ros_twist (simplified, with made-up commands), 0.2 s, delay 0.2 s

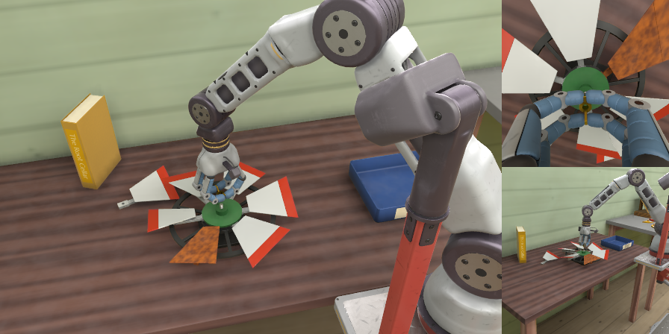R 701 398 118, 1 1 -100, -37 93 0, 0, tips 18 -8 129, 18 7 130, -18 8 130, -18 -7 130. Base. Camera -147 470 884, 77 -13 -63, -20 -98 -4

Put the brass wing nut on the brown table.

twist: {linear: {x: -0.044, y: 0.205, z: 0.008}, angular: {x: 0.05, y: -0.01, z: 0.33}}
gripper: {position: 0.001}
thumb: {thumb_x: 0.000, thumb_y: -0.005, thumb_z: 0.003}
index: {index_x: 0.000, index_y: 0.005, index_z: 0.003}
middle: {middle_x: 0.000, middle_y: 0.010, middle_z: 0.008}
ring: {ring_x: 0.000, ring_y: -0.012, ring_z: 0.008}
cmd_vel: {linear: {x: 0.000, y: 0.000}, angular: {z: 0.00}}
